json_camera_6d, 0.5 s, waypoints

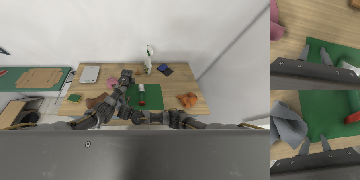R -62 150 737, -1 10 100, 100 -1 1, 36. L -59 -42 855, 0 35 93, 100 -1 0, 38. Base. Head 0 59. Camera 1575, 0 -52 -86
{"right": {"position": [-0.062, 0.150, 0.737], "rotation": [-0.010, -0.995, 0.098, 1.000, -0.010, 0.007], "gripper": 0.036}, "left": {"position": [-0.059, -0.042, 0.855], "rotation": [-0.011, -0.935, 0.355, 1.000, -0.011, 0.003], "gripper": 0.038}, "base": [0.000, 0.000, 0.000], "head": [-0.001, 1.028]}

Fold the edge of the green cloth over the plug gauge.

{"right": {"position": [-0.059, 0.151, 0.740], "rotation": [-0.005, -0.994, 0.107, 1.000, -0.004, 0.003], "gripper": 0.028}, "left": {"position": [-0.056, -0.041, 0.858], "rotation": [-0.011, -0.934, 0.358, 1.000, -0.010, 0.004], "gripper": 0.028}, "base": [0.000, 0.000, 0.000], "head": [0.001, 1.024]}
